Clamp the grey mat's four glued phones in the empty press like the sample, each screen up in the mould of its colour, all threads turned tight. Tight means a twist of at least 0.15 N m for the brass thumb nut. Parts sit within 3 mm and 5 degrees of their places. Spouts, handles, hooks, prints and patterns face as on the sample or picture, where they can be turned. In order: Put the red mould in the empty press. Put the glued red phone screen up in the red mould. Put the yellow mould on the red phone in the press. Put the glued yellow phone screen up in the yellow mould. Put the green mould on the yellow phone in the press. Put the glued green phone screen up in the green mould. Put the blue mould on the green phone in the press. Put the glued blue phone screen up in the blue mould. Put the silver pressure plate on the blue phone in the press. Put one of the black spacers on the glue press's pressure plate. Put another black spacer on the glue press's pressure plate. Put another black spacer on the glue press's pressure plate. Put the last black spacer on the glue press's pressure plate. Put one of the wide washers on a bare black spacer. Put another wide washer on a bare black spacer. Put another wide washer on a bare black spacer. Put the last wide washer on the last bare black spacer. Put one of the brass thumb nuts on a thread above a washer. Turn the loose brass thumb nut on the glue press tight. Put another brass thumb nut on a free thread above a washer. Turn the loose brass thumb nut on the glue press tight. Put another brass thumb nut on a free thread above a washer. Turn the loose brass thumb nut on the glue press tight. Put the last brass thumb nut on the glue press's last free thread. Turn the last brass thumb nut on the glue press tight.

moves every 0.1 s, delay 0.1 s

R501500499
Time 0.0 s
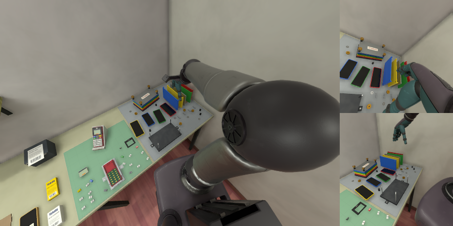C553 R509614373500600500472500596096t515488623i521606624m504606625r487607622l472604602e528530266

hold
Ri501500500r500489501l500498501
Ri502500500m501500500r500458494l502476507
Rm502500500r502436467l506446496
Rm502500500r503447447l507438468
Ri501500500r502475452l504460454
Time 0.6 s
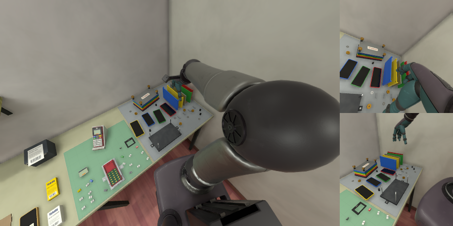C553 R509614373500600500472500596096t515488623i523605624m505606625r488552605l475565607e528530266

hold
Rl501500485
Rt500501500i500499500m500499500r500500497l501500494
R501501507t500512501i500485501m500488500l501500496
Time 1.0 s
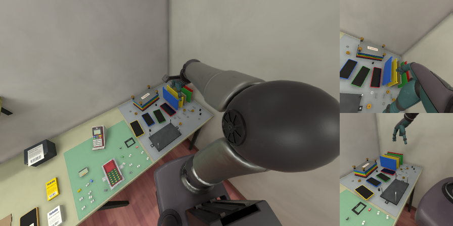C553 R509614373500600500472500596096t515488623i524605624m506606625r490540567l478539563e528530266

R501505520
R501510537t500514501i500487500m500488500
R502516554t500512500i500489500m500488500
R502517557t500513500i500488500m500488500
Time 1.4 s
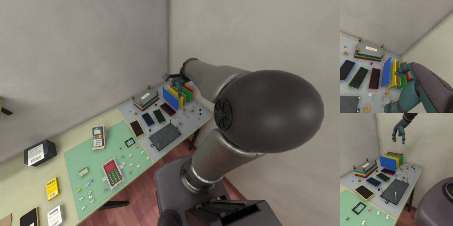C553 R509616382500600500472500596075t515502624i524590625m506593625r490540566l479539560e524530279

R502515550t500513500i500488500m500488500
R502510532t500512500i500488500m500488500
R501504515t500510500i500488500m500488500
Rt500509500i500488500m500488500
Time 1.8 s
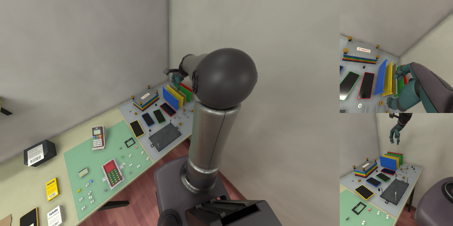C553 R510622397500600499472501596045t515517624i524575625m506578625r490540566l479539560e521533292

Rt500509500i500488500m500488500
R501500499t500510500i500495500m500488500
Rt500510500i500494500m500494500
R501500499t500506500i500496500m500494500
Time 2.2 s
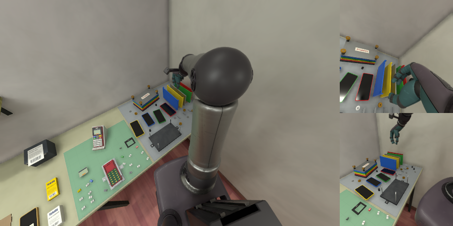C553 R510621398500600500472500596021t515527625i524563626m506563626r490540566l479539560e521533293

Rt500504500
Rm500498499
R500499500t501510497i499495498m500495498r500500499l500500498
R497499505502500501500t500504499i500498499m500497499r500501500l500500499
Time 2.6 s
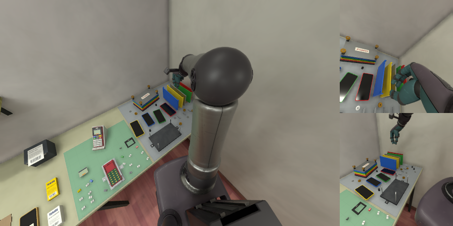C553 R510622398500600500472500596011t515533625i524559626m506559625r490540566l479539560e521533293

R491499513505500502500t500501500i500501500m500500501r500500501l501500500
R485499523508501504500r500500501l500500501
R479498532511502506500
R474497541514503508500
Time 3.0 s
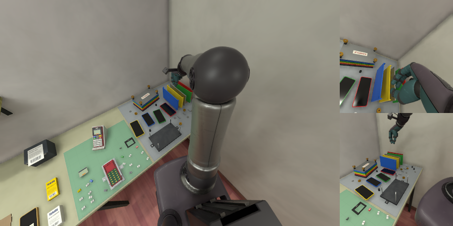C553 R506621404497600506473493596008t515536624i523559625m506558626r490540566l479539559e520534297

R471496548516505510500
R471496554518508512500
R474496557518513514500
R481497557518517515500
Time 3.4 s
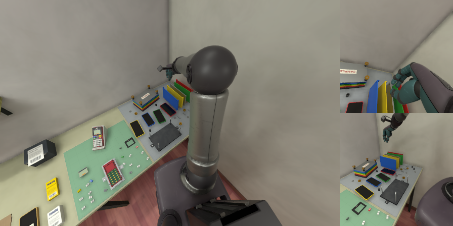C553 R495620423486596526481472594009t515535624i523559625m506559626r490540566l478539560e521539308

R490499556516522516500e515524543
R502504552514527517500e520528544
R516511546509532518500e523532544
R528519537504536518500e526535542
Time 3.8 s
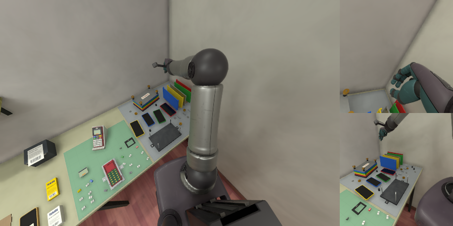C553 R492621443479586547514455588009t515535624i523559625m506559626r490540566l478539560e527548323

R538527527498538517500e528537539
R542533515492537513500e527538535
R542534505487532506500e525537531
R537530497482525498500e522535526
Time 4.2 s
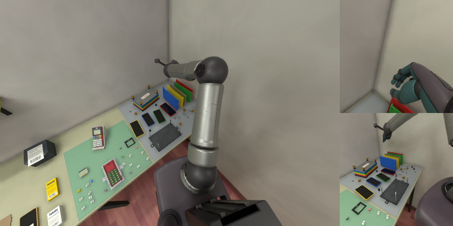C553 R504630453486584553559464573009t515535624i523559625m506559626r490540566l478539560e537560335

R531526490478518494500e519532521
R525523484475512494500e516530518
R521521480474508496500e514527515
R516518479475505499500e512523512
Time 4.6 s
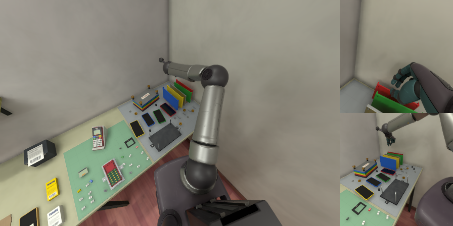C553 R515640448500595530572479566009t515535624i523559625m506559626r490540566l478539560e543571342

R512515480478503500500e509520510
R508512482482502501500e507516507
R506508486487501501500e505512505
R503504491
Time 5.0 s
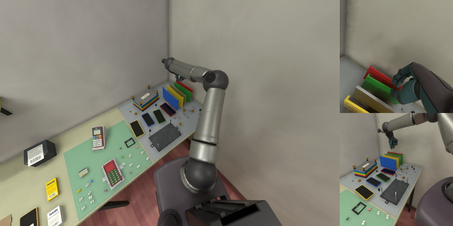C553 R520646441501600504575497566009t515535624i523559625m506559626r490540566l478539560e546577344

R501501496497500500500
hold
hold
hold
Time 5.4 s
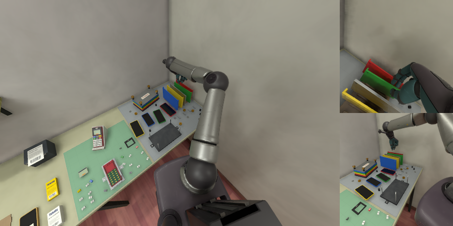C553 R520647439500600500575500566009t515535624i523559625m506559626r490540566l478539560e546577344

hold
hold
R501499498
hold
R501498498
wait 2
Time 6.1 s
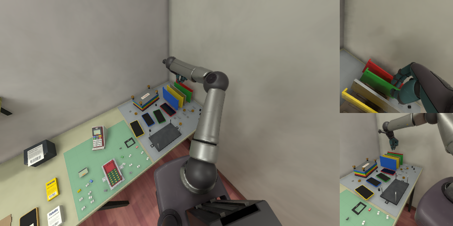C553 R520647439500600500575500566009t515535624i523559625m506559626r490540566l478539560e547577344

hold
R504503504501500499500
R509507511502500498500
R515512519503500497500
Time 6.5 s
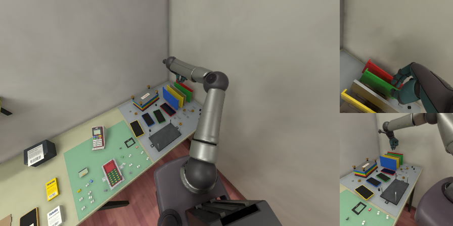C553 R521648441501600501575498566009t515535624i523559625m506559626r490540566l478539560e546578345

R519516525504500496500
R519520524
R518522520503500497500
R512520512
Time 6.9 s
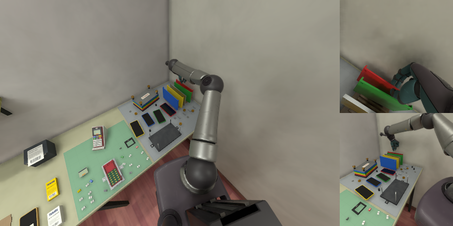C553 R528654449505600504575493566009t515535624i523559625m506559626r490540566l478539560e545585348

R507516506
R503509502
hold
hold
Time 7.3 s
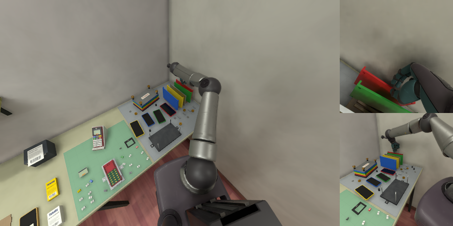C553 R530659451506600505575492566009t515535624i523559625m506559626r490540566l478539560e544588350

hold
R501503500501500500500
R502506501
R502509500
R502510500
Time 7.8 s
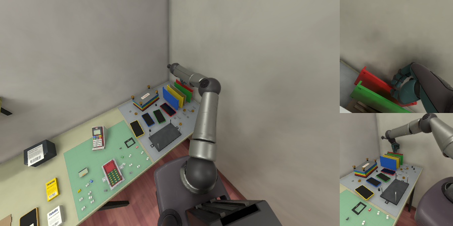C553 R530661452506600506575491566009t515535624i523559625m506559626r490540566l478539560e544589350

R501511499
R501511499
R501510499
R501508499
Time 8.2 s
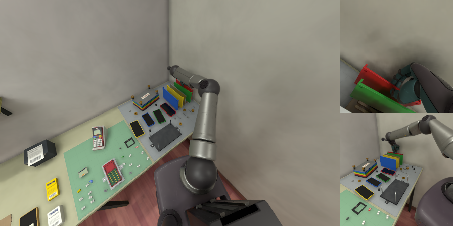C553 R531665452506600506575491566008t515535624i523559625m506558626r490540566l478539560e544591351

R500506499m501501499
R500504499
hold
hold
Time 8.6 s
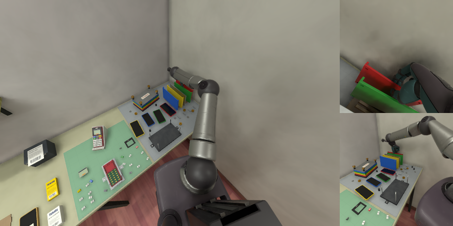C553 R530666452506600506575491566008t515535624i523559625m507558624r490540566l478539560e544592351

Rm500502501
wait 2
Rt500504500i500496500m500496500
hold
Rt500504500i500495500m500495500
Ri500495500m500495500
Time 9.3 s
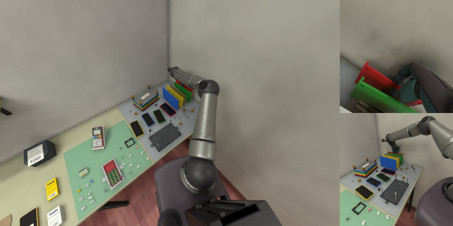C553 R531667452506600506575491566003t515538624i524556625m507555625r490540566l478539560e544592351

Rt500499500m499500500
Rt500507498i499498499m499498499r500500499
Rt501515495i499496498m499496497r500500497l501500497
Rt502520493i498494497m500493496
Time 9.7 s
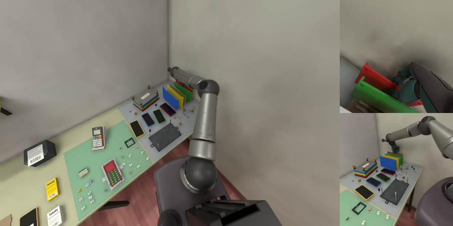C553 R531667452506600506575491566001t515538624i523554626m506554625r490540565l478539559e544592351

Rt502517493r500500497
Ri498491497m499491496r500500497l501501497
Rt502516494
Rr500500497
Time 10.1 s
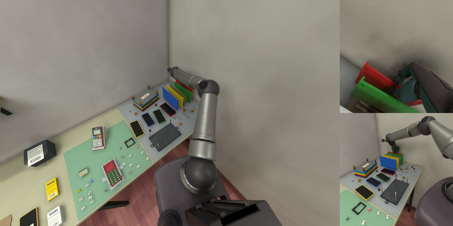C553 R530667452506600506575491566000t515539624i523554626m506554625r490540561l479540555e544592351

Rr500501497l500500498
hold
Rm500493496r500501497l500500498
R500497498
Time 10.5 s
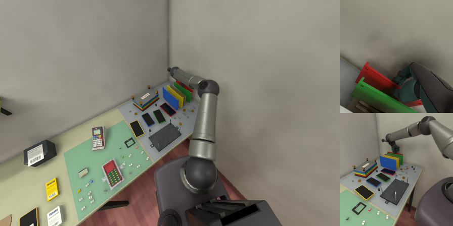C553 R530667452506600506575491566000t515539624i523554626m506554625r490541558l479540553e544592351

R500492498
R500481497i498492496r500501499l500501499
R500467496
R501453494
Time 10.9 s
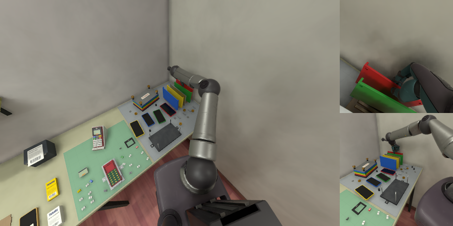C553 R530661451506600506575491566000t515539624i523554625m506554625r490542557l478541552e545589350

R502442492r499501499l500501499
R503436491
R504433491
R500434489501499500500
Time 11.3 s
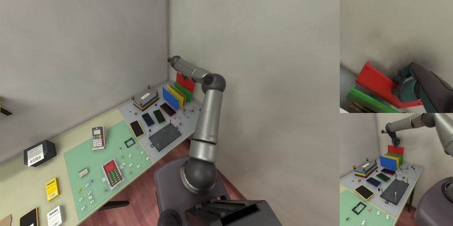C553 R531640449506600506575491566000t515539624i523554625m506554625r490542556l478542551e546579345

R492436485504496499500
R477449479509492499500
R460468473515488498500
R447488468519485498500e506465471
